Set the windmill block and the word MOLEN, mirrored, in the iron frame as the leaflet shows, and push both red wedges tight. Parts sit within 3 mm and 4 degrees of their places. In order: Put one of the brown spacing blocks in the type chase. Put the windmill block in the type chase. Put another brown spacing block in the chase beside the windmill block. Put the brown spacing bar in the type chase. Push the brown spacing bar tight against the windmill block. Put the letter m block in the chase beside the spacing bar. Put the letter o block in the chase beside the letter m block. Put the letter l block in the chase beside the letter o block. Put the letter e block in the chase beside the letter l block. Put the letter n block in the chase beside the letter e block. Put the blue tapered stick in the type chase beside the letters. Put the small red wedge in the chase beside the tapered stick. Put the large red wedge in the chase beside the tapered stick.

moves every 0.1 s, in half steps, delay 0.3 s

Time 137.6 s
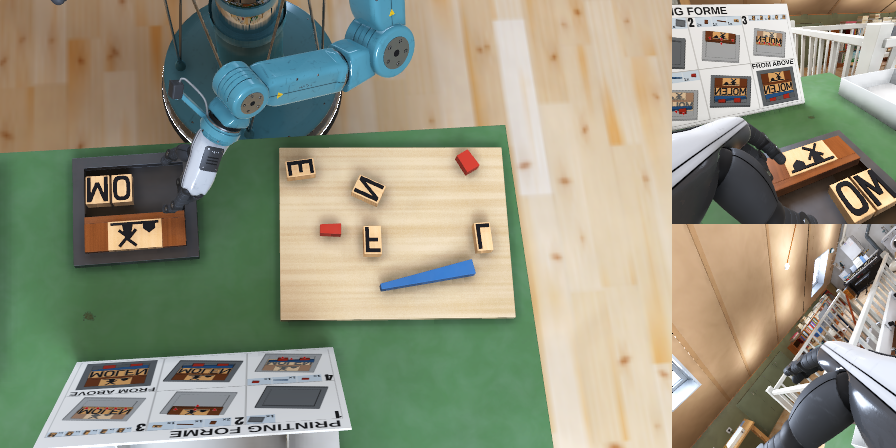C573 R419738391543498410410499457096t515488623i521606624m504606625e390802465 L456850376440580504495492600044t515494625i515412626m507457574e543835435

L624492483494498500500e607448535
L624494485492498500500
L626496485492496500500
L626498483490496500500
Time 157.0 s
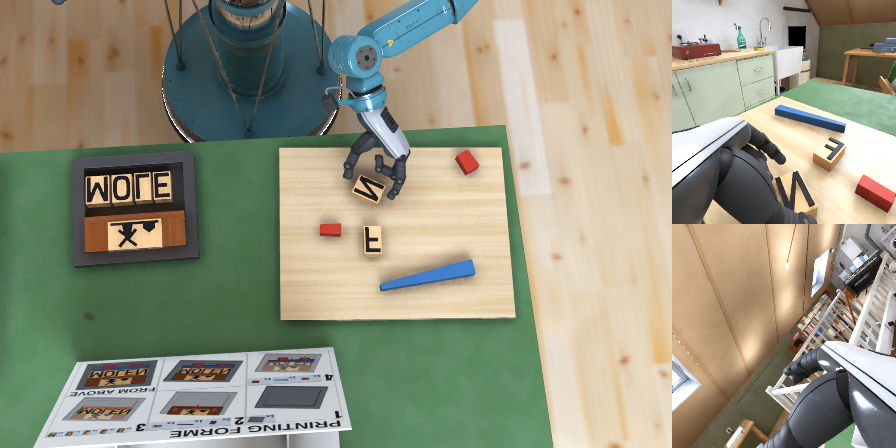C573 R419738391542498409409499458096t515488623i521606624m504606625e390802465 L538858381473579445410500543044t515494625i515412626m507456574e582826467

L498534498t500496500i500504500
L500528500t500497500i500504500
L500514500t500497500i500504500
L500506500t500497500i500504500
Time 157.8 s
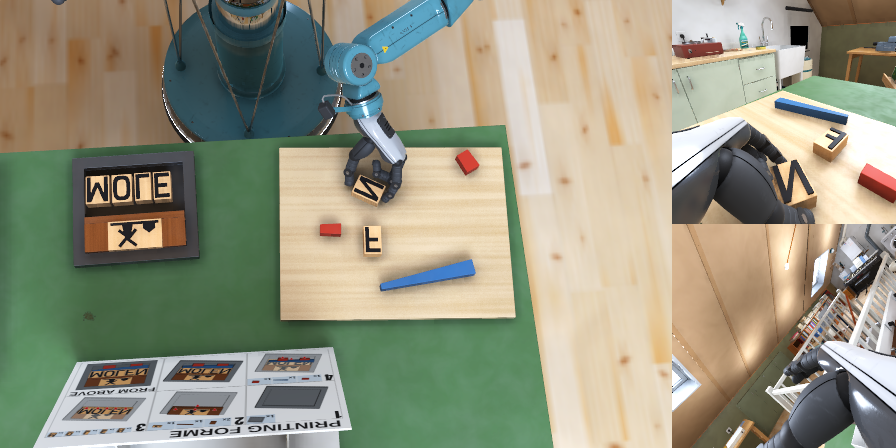C573 R419738391542498409409499458096t515488623i521606624m504606625e390802465 L538864380474579444409500542034t515487625i515420626m507456574e580829468

Lt501494499i501507499m500500499
L500496500t501489499i501512498m500500497
L500474500t501487498i501513497e508492492
L498450500t501485498i501514497m500500497e512488484
L480436501500506496500m500500497e505492472
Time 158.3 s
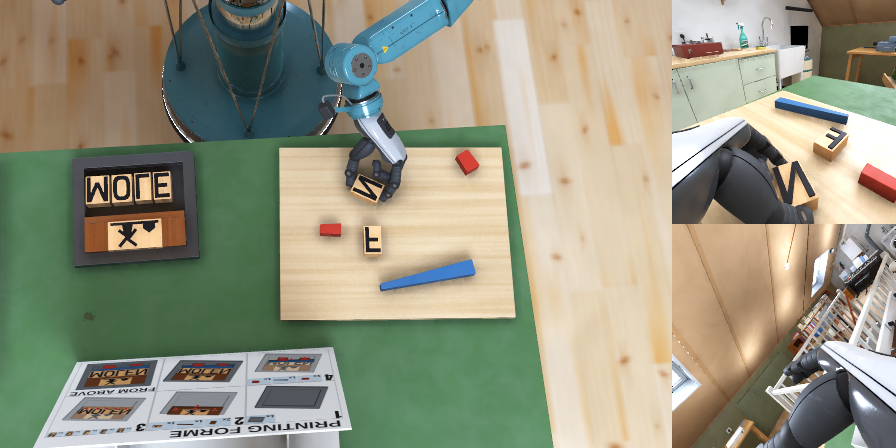C573 R419738391542498409409499458096t515488623i521606624m504606625e390802465 L538864381474579444409500542030t515486625i515424626m507456573e580829468

L456436499500514490500m500500497e491500458
L426448500498524484500m500500497e475508447
L402460501498532482500e458518439
L388474501498538484500m500500497e450522443
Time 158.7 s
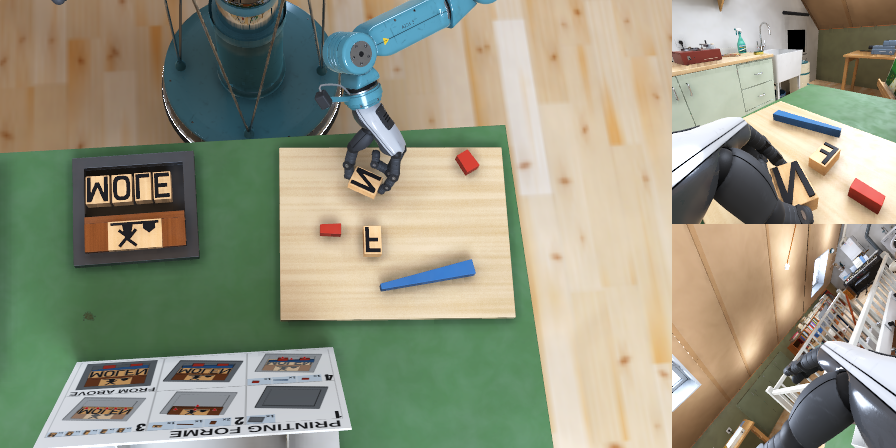C573 R419738391542498409409499458096t515488623i521606624m504606625e390802465 L535853381474579445411502545029t515485624i515425625m507456569e581827465

L384484501496540488500e449520453
L382490501496544494500m500500497e451516461
L382496501498546498500e453514465
L382502501498546498500e455512469
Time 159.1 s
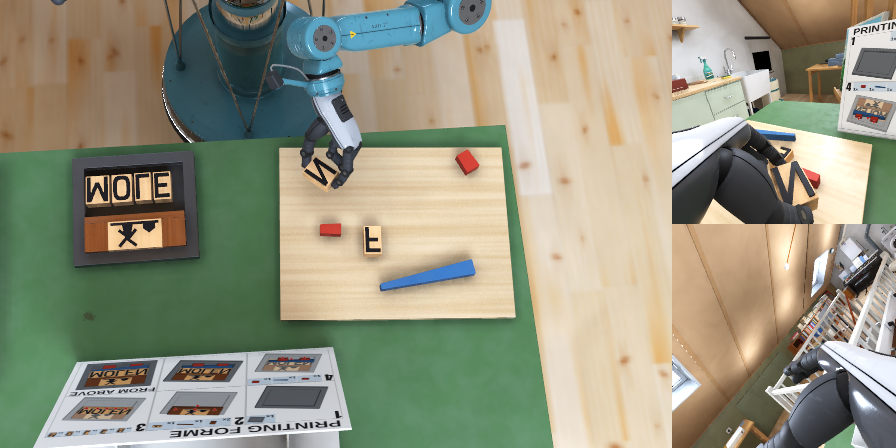C573 R419738391542498409409499458096t515488623i521606624m504606625e390802465 L514846381472582450425514565029t515485624i514425625m507456566e573830452

L382508499500546500500t500485498m500499499e455508471
L386514499504548506500e463504473
L390520499510548512500e469500473
L404528497516544516500e477496475
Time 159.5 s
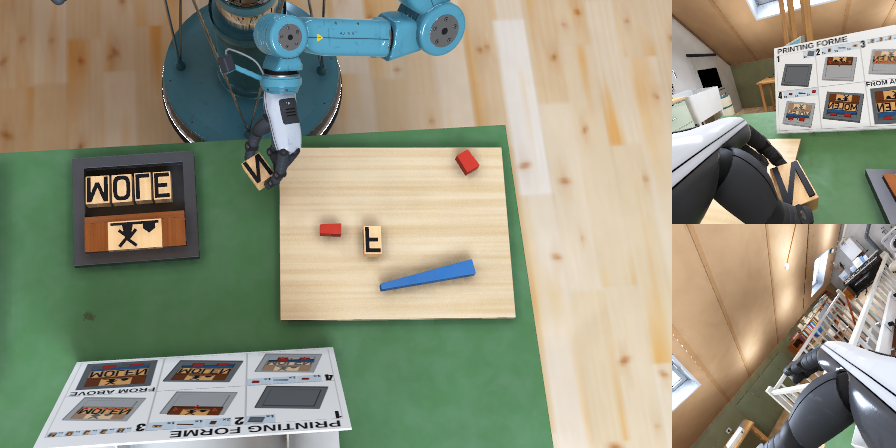C573 R419738391542498409409499458096t515488623i521606624m504606625e390802465 L488845381460582459450518585029t515485624i514425625m507456563e562834444

L422534496518538516500
L446544497514528512500
L468546499510518508500
L486532498506510506500
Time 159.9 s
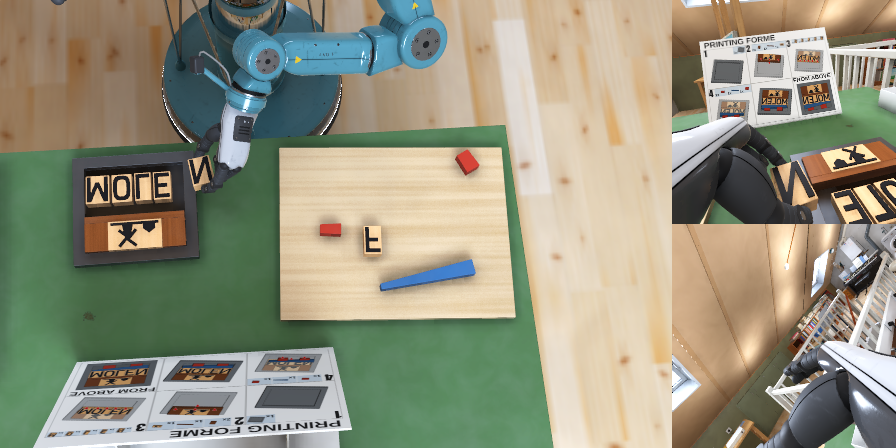C573 R419738391542498409409499458096t515488623i521606624m504606625e390802465 L465850382444581482479507598029t514485624i514425625m507455563e555834438

hold
hold
hold
L500516500500498500500
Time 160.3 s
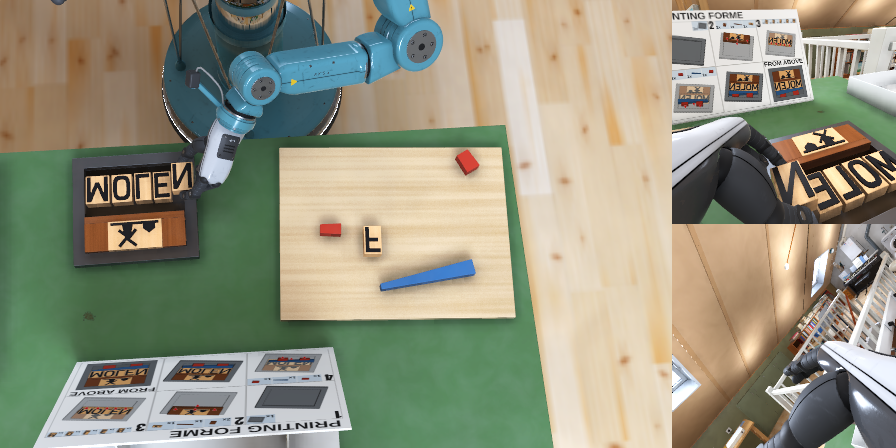C573 R419738391542498409409499458096t515488623i521606624m504606625e390802465 L459857382439579494491501600029t514485624i514425625m507455563e553834437

L498530500502498498500
L492524500
L486510498
L480502499
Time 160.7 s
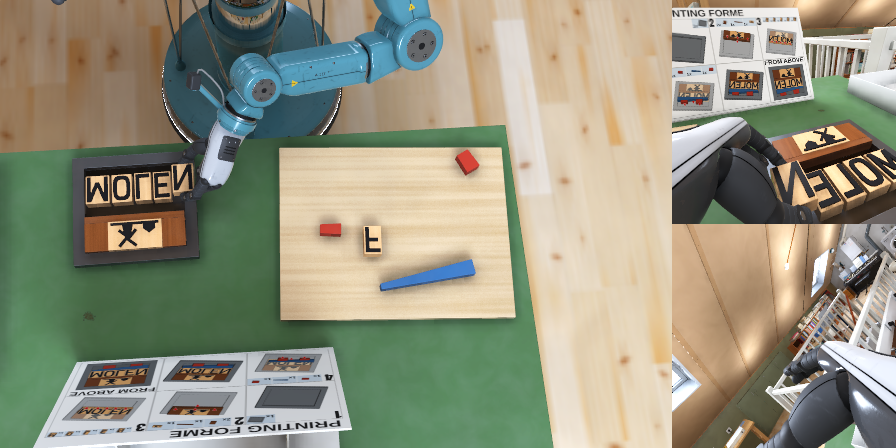C573 R419738391542498409409499458096t515488623i521606624m504606625e390802465 L459859382439579494491500600029t514485624i514425625m507455563e553834438

L478500499
L482500498
L488500498
L494502498
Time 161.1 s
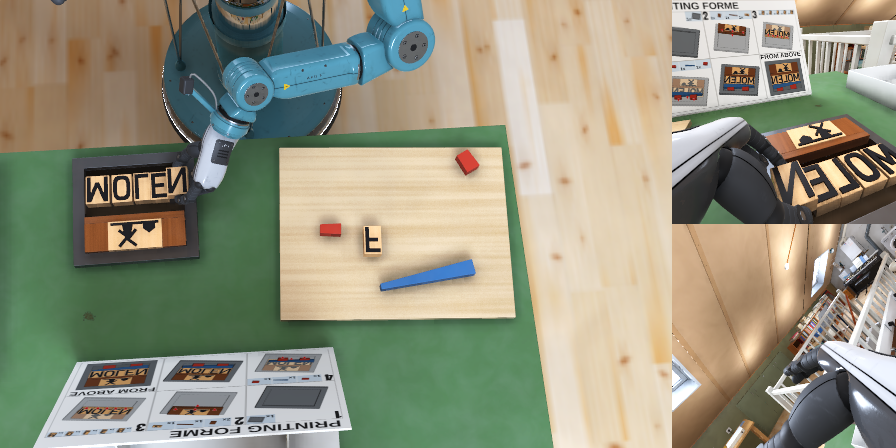C573 R419738391542498409409499458096t515488623i521606624m504606625e390802465 L456862381439579494490500600029t514485624i514425625m507455563e550836438

L498504500
L498510500
L500514500
L502516502
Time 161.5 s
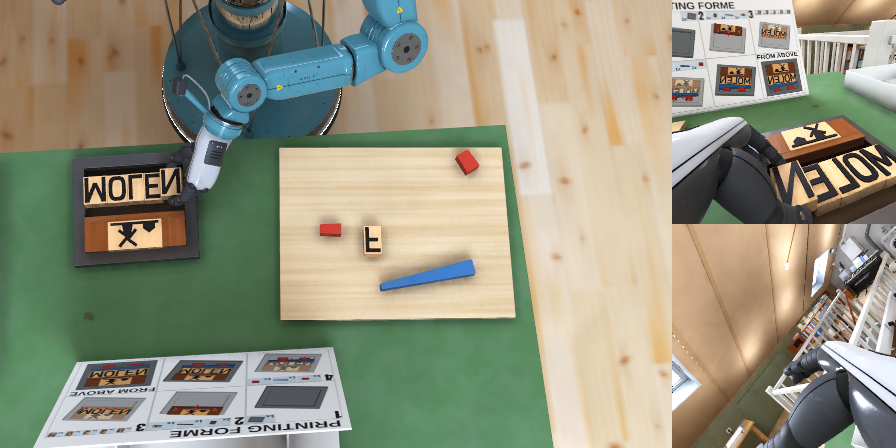C573 R419738391542498409409499458096t515488623i521606624m504606625e390802465 L453862381439579494490500600029t514485624i514425625m507455563e547836438

L502514502
L502510500
L502506498e504498496
Le504496496
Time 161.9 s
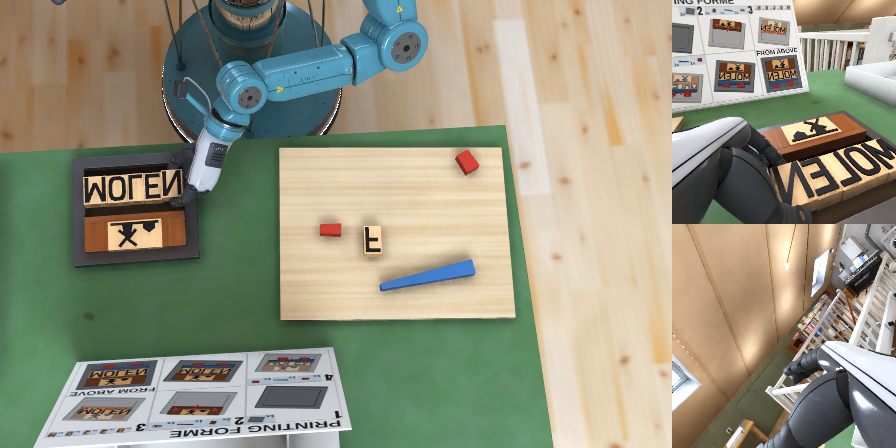C573 R419738391542498409409499458096t515488623i521606624m504606625e390802465 L454864381439579494490500600029t514485624i514425625m507455563e547837439

hold
hold
hold
Lt501493499i501507499
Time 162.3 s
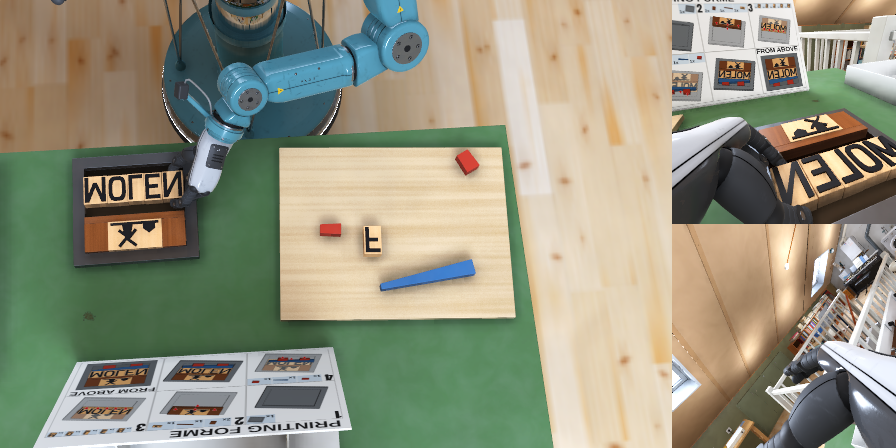C573 R419738391542498409409499458096t515488623i521606624m504606625e390802465 L454866381439579494490500600029t514485624i514425625m507455563e547837438

Lt499500500i500501500
Lt500501500i500499500
Lt500501500i500498500
L500500502t500502500i500498500
L500494502t500503500i500498500
L500474502t500505500i500494500m500501504
L500458500t501503500m500501506
L500468500t501501500m500500507
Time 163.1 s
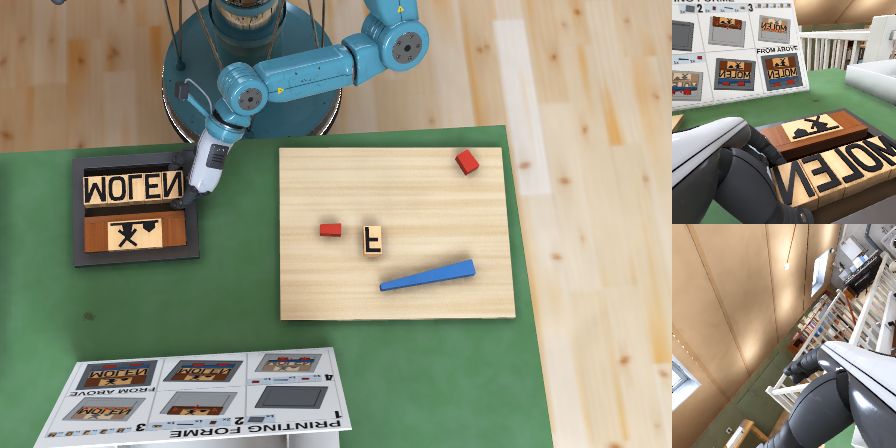C573 R419738391542498409409499458096t515488623i521606624m504606625e390802465 L454866381439579494490500600034t514487624i515422625m507455563e547837439

L500488500m500500506
Lm500500505
hold
L502496496t500497500i500503500m500500502
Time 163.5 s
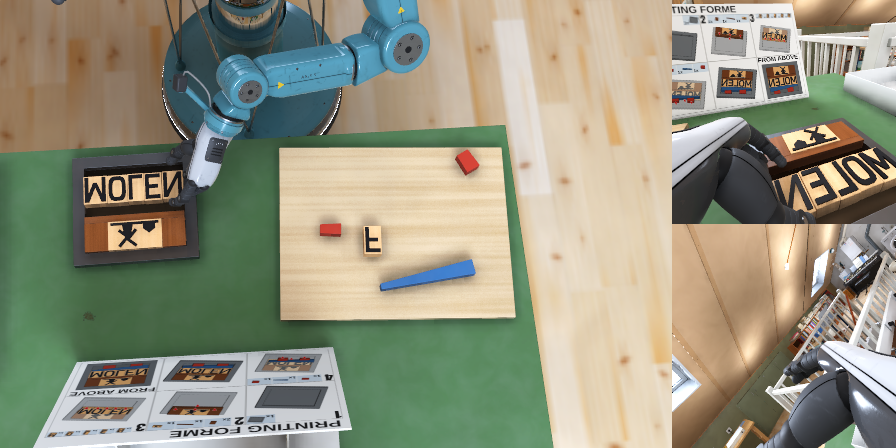C573 R419738391542498409409499458096t515488623i521606624m504606625e390802465 L454860382439579494490500600039t515491624i515417625m507456569e547836437

L513476476506502500500t500491500i501509500
L529456449514504500500t500493500i500507500
L548454423522506499500t500496500i500504500
L566464406524506501500t500501500i500502500
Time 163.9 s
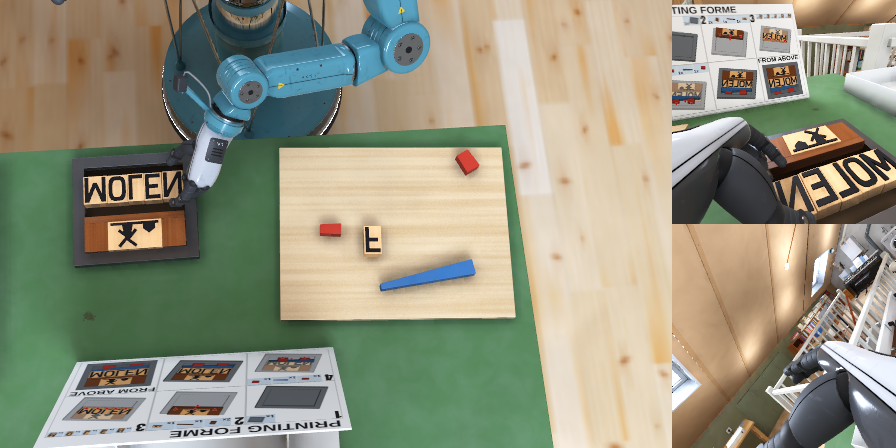C573 R419738391542498409409499458096t515488623i521606624m504606625e390802465 L454859381439579494490500600038t515490624i515417625m507456573e547835437

L577472402520504505500t500497500i500504500
L584478406514500508500t500496500e537450469
L592484412506498508500t500495500
L600488419498494508500i500504499
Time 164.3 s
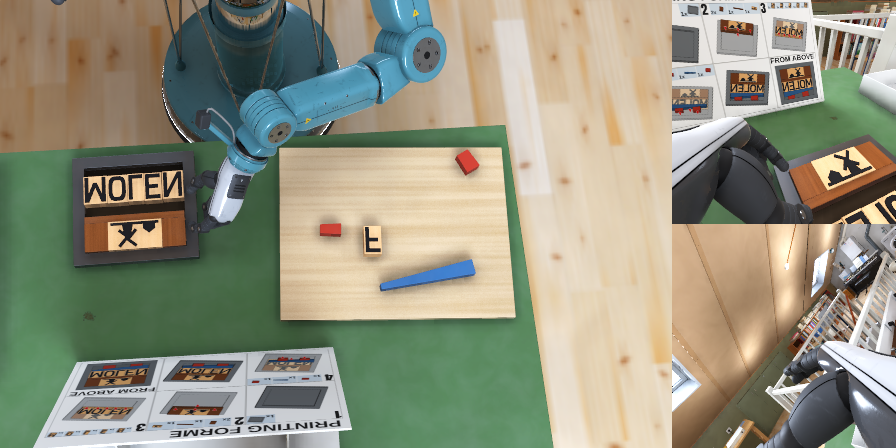C573 R419738391542498409409499458096t515488623i521606624m504606625e390802465 L466850364439579509494484599028t515484625i515425625m507456574e552826426

L606490429490492508500t500492499i501509499m500500498
L610494439486490504500t500499500i500499500m500500501
L615498451486490502500i500497501
L619500461486490502500
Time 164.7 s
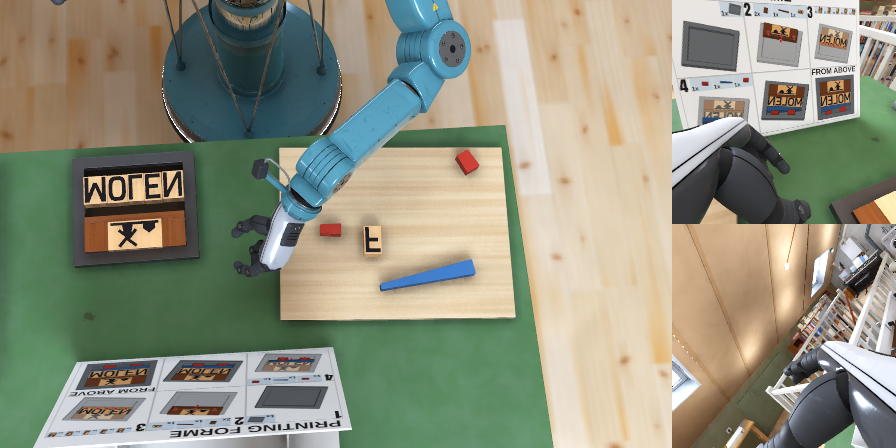C573 R419738391542498409409499458096t515488623i521606624m504606625e390802465 L483847348435575511494480598022t515479625i515428625m507456574e560817422

L623502473484490500500
L626504485484490498500
L626506497486490496500
L626508507488490494500
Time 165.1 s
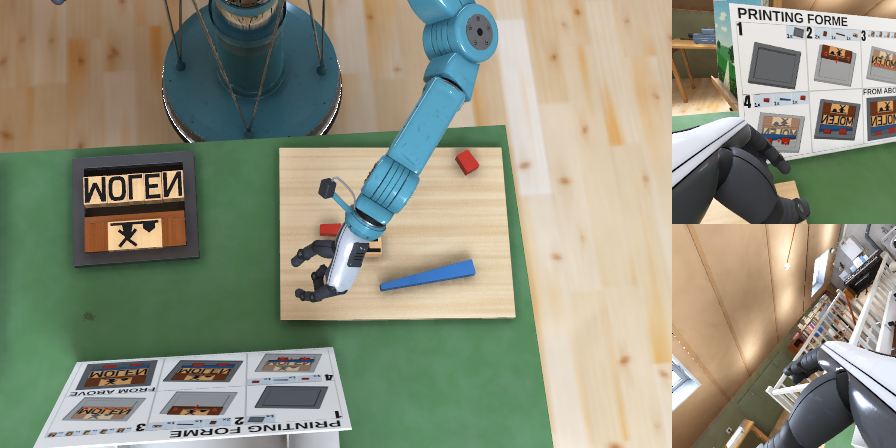C573 R419738391543498410409499457096t515488623i521606624m504606625e390802465 L511846335432573497487491599020t515478624i515428626m507456575e570813426

L624512515492492492500
L621518521496494490500
L611524525502496492500
L599528527506498494500
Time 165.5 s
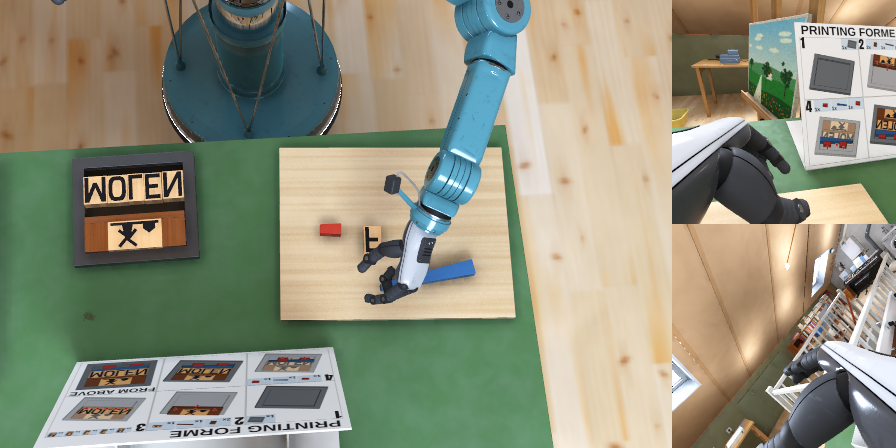C573 R419738391543498410410499457096t515488623i521606624m504606625e390802465 L535847335434574486480501598021t515478625i515428626m507456575e582808435

L573536522506500496500
L546542515506502498500
L522528507
L506510502
